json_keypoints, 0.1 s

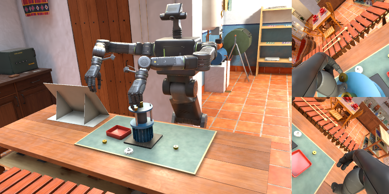R 534 -306 1116, 0 0 -100, 99 15 0, 41, tips 15 19 124, 24 75 126, 6 74 125, -10 40 66, -22 39 59. L 614 3 1072, 0 1 -100, -100 -3 0, 14, tips 13 -27 124, 15 -67 126, 7 -45 64, -10 -41 57, -22 -41 52. Base. Camera 1572 613 1519, -82 -47 -33, -47 88 -7
{"right": {"points": [533.5, -306.7, 1236.3, 503.7, -310.9, 1116.2, 564.0, -301.7, 1116.4], "thumb": [15.4, 18.6, 124.5], "index": [23.6, 74.6, 125.9], "middle": [5.9, 74.5, 125.4], "ring": [-10.0, 40.3, 65.9], "little": [-21.7, 39.2, 59.5]}, "left": {"points": [613.6, 2.3, 1192.1, 596.4, 2.8, 1072.1, 630.7, 3.8, 1072.1], "thumb": [13.5, -26.7, 123.8], "index": [14.9, -67.3, 125.6], "middle": [6.6, -44.7, 64.0], "ring": [-9.6, -41.3, 57.5], "little": [-22.0, -40.9, 52.1]}, "base": [0.0, 0.0, 0.000]}

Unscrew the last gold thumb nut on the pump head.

{"right": {"points": [534.0, -308.1, 1235.3, 503.9, -312.3, 1115.2, 564.3, -303.1, 1115.3], "thumb": [15.4, 18.8, 124.5], "index": [23.6, 73.9, 125.9], "middle": [6.0, 74.2, 125.4], "ring": [-10.0, 40.2, 66.0], "little": [-21.4, 39.4, 59.3]}, "left": {"points": [613.7, 1.4, 1192.9, 597.2, 8.8, 1072.8, 630.3, -6.2, 1072.9], "thumb": [13.7, -25.1, 123.9], "index": [14.9, -68.4, 125.5], "middle": [6.6, -44.7, 66.0], "ring": [-9.6, -41.3, 59.5], "little": [-21.0, -40.9, 53.1]}, "base": [0.0, 0.2, 0.000]}
